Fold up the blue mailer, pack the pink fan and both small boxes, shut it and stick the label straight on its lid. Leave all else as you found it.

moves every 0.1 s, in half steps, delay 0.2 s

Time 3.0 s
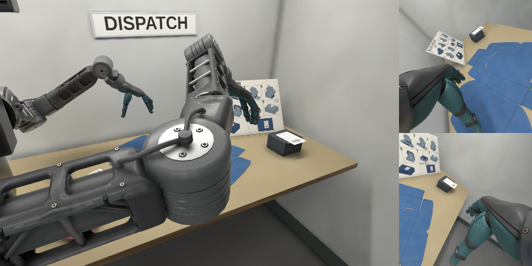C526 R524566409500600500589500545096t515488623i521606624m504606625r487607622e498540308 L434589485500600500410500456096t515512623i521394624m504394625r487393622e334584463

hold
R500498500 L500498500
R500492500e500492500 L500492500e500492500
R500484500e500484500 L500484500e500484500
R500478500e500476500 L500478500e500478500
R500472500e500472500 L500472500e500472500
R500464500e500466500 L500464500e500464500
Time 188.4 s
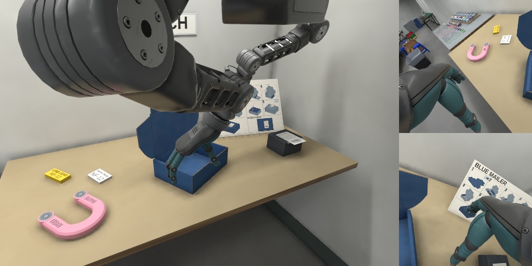C526 R537584500495599485488514598096t515488623i524606624m506606625r490541566e619507525 L503584375512599511596486525096t515512623i521394624m504394625r487393621e480500303

L516492488
hold
hold
R500498500
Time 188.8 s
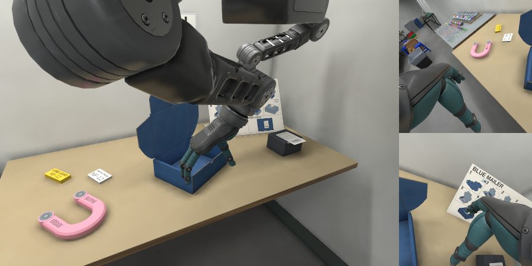C526 R537582500495599485488514598096t515488623i524606624m506606625r490541566e619506525 L508581372512599511596486525096t515512623i521394624m504394625r487393621e481498302

hold
hold
B501501496
B502503486
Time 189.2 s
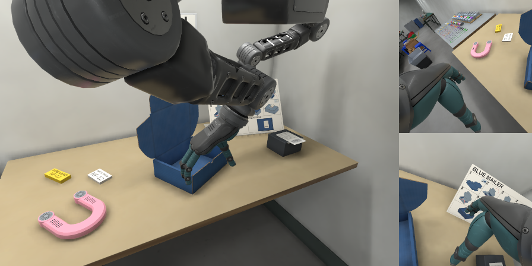C526 R537581500495599485488514598096t515488623i524606624m506606625r490541566e620506525 L508581372512599511596486525096t515512623i521394624m504394625r487393621e481498302

B503506473
B504509460
B505512449
B506515440
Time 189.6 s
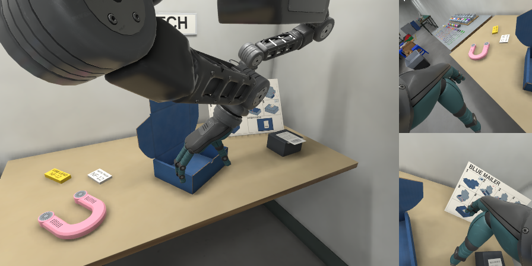C526 R541581499494599485496514599096t515488623i524606624m506606625r490541566e625506519 L502581374512599510597486518096t515512623i521394624m504394625r487393621e470498306

B506517432
B506518427
B505519425
R499500502 B503520425
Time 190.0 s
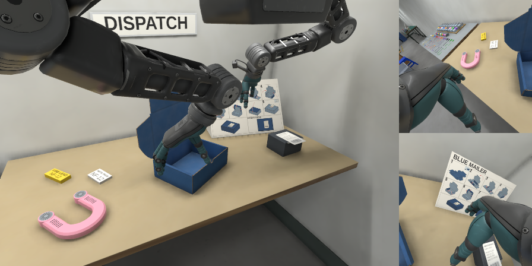C526 R553581494491599487518514597096t515488623i524606624m506606625r490541566e637506497 L486581381514599507599486495096t515512623i521394624m504394625r487393621e443498319

B502519427
B502518431
B501516438
B499514447
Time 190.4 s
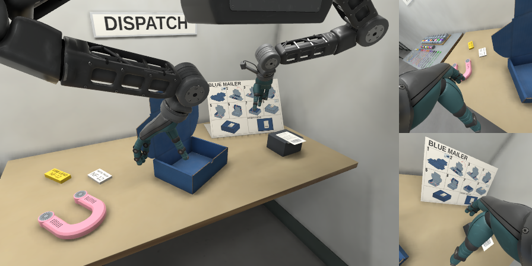C526 R563581485488599489539514591096t515488623i524606624m506606625r490541566e646506469 L473581389516599504595486474096t515512623i521394624m504394625r487393621e418498339

B499511457
B499508469
B499504481
hold
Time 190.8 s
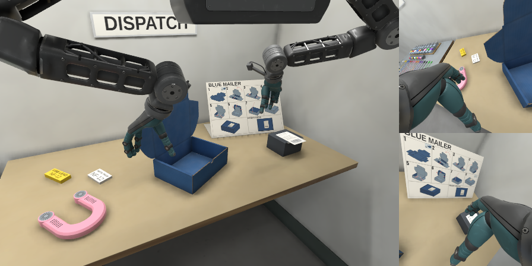C526 R567581479487599491549514586096t515488623i524606624m506606625r490541566e649506451 L468581394516599502592486463096t515512623i521394624m504394625r487393621e405498352

hold
hold
hold
hold
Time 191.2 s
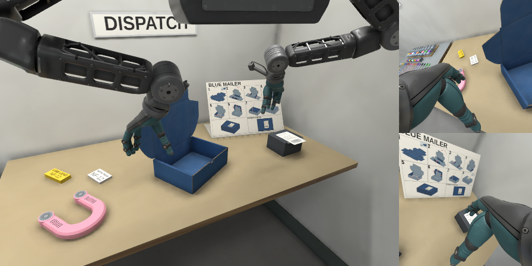C526 R568581478487599491550514585096t515488623i524606624m506606625r490541566e649506449 L468581394516599502592486462096t515512623i521394624m504394625r487393621e404498354

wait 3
R500508500e500508500 L500508500e500508500
R500524500e500524500 L500524500e500524500
R500540500e500538500 L500540500e500538500
R500550500e499544498 L500550500e502544501
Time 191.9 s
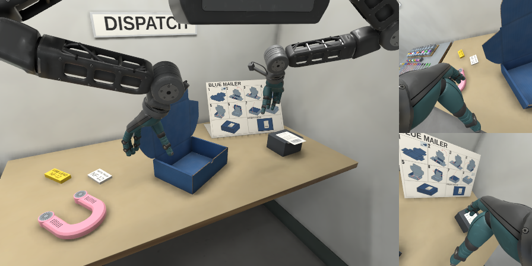C526 R568583478487599491550514585096t515488623i524606624m506606625r490541566e649509449 L468583394516599502592486462096t515512623i521394624m504394625r487393621e404501354

R500548500e499542498 L500548500e502542499
R500540500e500540500 L500540500e501540498
R500540500e500540500 L500540500e500542500
R502540501e500540500 L500540500e500540500
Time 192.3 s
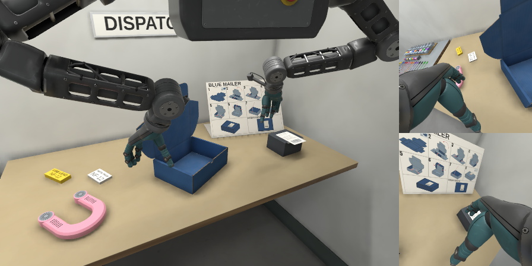C526 R568593478487599491550514585096t515488623i524606624m506606625r490541566e649518449 L468593394516599502592486462096t515512623i521394624m504394625r487393621e405510354

R501540498e500540500 L500540500e500540500
R501536498e502538501 L500536500e498540499
R500526500e503534503 L500526500e496534501
hold
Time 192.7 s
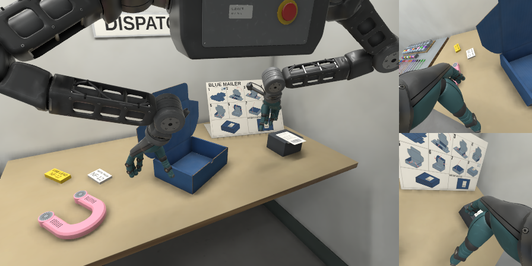C526 R568602478487599491550514585096t515488623i524606624m506606625r490541566e649527449 L468602394516599502592486462096t515512623i521394624m504394625r487393621e405519354

hold
hold
hold
hold
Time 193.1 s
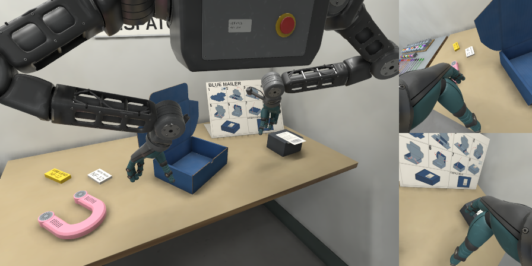C526 R568604478487599491550514585096t515488623i524606624m506606625r490541566e649529449 L468604394516599502592486462096t515512623i521394624m504394625r487393621e404521354

hold
L496500501500498500500t500499500i500501500m500501500r500502500
L479502500499492502500t500496501i500505501m500505500r500506500
L456504500499484502500t500493501i500507501
L432508504499474502500t500492501i500507501m500505500r500506500
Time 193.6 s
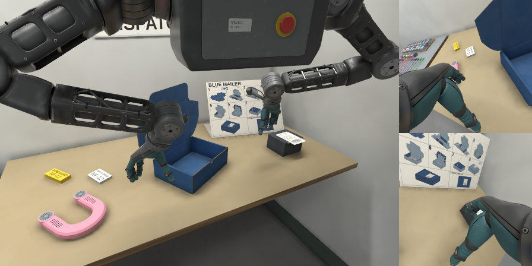C526 R568604478487599491550514585096t515488623i524606624m506606625r490541566e649529449 L466604394515599502593486465096t515510623i521397625m504396625r487396621e403520354

L417508508499466504500m500505500r500505500
L415508522498464506500i500501500m500501500
L417508535497464503500t500492501i500505500m500503500
L421508546497462503500t500497500i500501500m500501500
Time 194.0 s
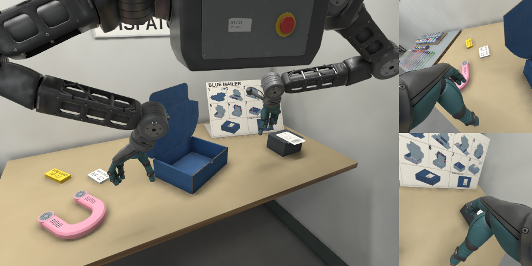C526 R568604478487599491550514585096t515488623i524606624m506606625r490541566e649529449 L449606396512599504598489487085t515502624i521403626m504401625r487403621e396513360

L423508553497462503500t500502500i500499500m500502500
L425510554497464503500
L423508553496464505500
L423508551496464505500
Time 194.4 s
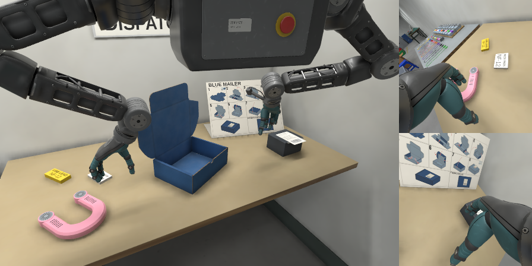C526 R568604478487599491550514585096t515488623i524606624m506606625r490541566e649529449 L432608407509599505598490515084t515502625i521404626m504403625r487403621e391509367

L425508552497464503500
L425508554497464503500
L425508554497464503500e500516516
L427508552497464503500
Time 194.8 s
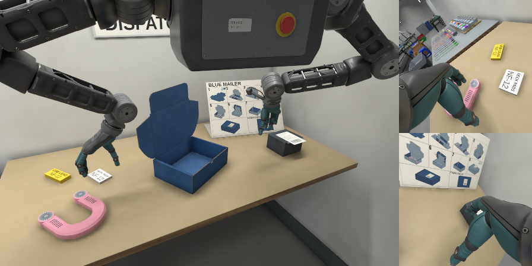C526 R568604478487599491550514585096t515488623i524606624m506606625r490541566e649529449 L416610418504600504591494541085t515503625i521403626m504403625r487403621e390509371

L432508556497464503500
L451510565497464503500
L470512577495464503500
L487522582496464501500
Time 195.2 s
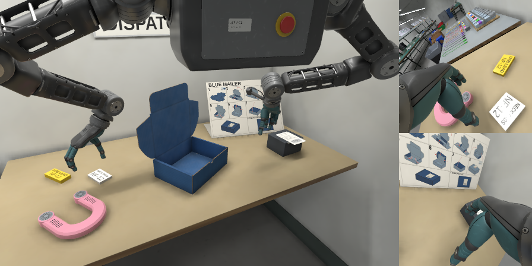C526 R568604478487599491550514585096t515488623i524606624m506606625r490541566e649529449 L401612431501600503576498565085t515503625i521403626m504403625r487403621e392519374

L496532580498468501500
L500540550498482501500
L501542517
L501526498
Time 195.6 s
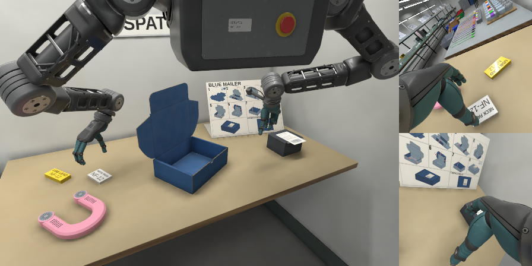C526 R568604478487599491550514585096t515488623i524606624m506606625r490541566e649529449 L400620447501600499560500580085t515503625i521403626m504403625r487403621e402538385

L501508498
L498500501502500501500
L498500499
hold
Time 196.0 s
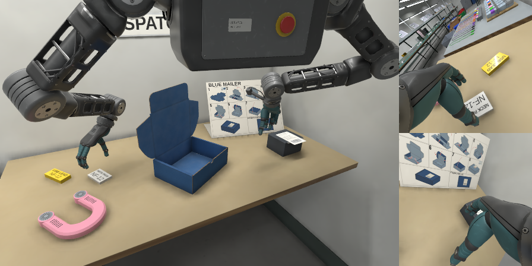C526 R568604478487599491550514585096t515488623i524606624m506606625r490541566e649529449 L399622447500600500560500580085t515503625i521403626m504403625r487403621e403540386

hold
hold
L502512499
L504524495500498500500e503506505
L507536491
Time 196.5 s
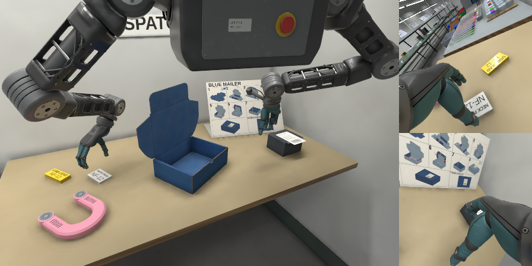C526 R568604478487599491550514585096t515488623i524606624m506606625r490541566e649529449 L399622447500600500560500580085t515503625i521403626m504403625r487403621e403540386

L507544491500498500500
L506550493
L505548497
L502538499
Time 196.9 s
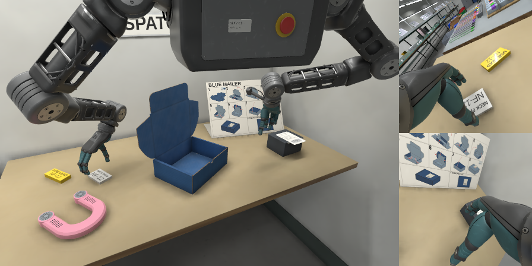C526 R568604478487599491550514585096t515488623i524606624m506606625r490541566e649529449 L401631445500600500559500581085t515503625i521403626m504403625r487403621e406544387

L500526500
L498512499
hold
hold
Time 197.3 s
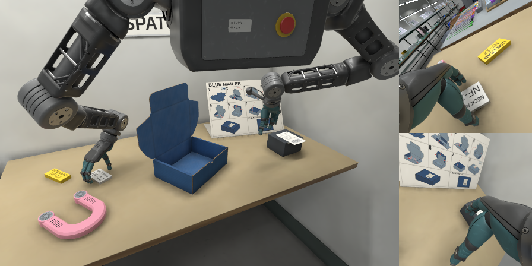C526 R568604478487599491550514585096t515488623i524606624m506606625r490541566e649529449 L401638445500600500559500581085t515503625i521403626m504403625r487403621e408546388

L500500500
hold
hold
L500504500
L500508500
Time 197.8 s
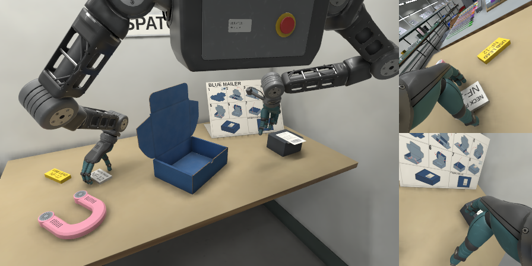C526 R568604478487599491550514585096t515488623i524606624m506606625r490541566e649529449 L401638445500600500559500581085t515503625i521403626m504403625r487403621e408546388

L500510500
L500510500
L502510501
L502500501t500496500i500502500m500502500
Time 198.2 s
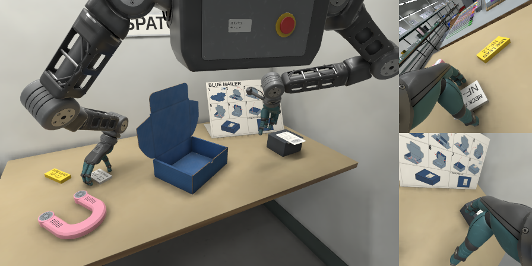C526 R568604478487599491550514585096t515488623i524606624m506606625r490541566e649529449 L401640445500600500559500581085t515503625i521403626m504403625r487403621e409547389

Lt501491501i500504501m500503501
Lt501490501i500505501
hold
L501500498i500503500
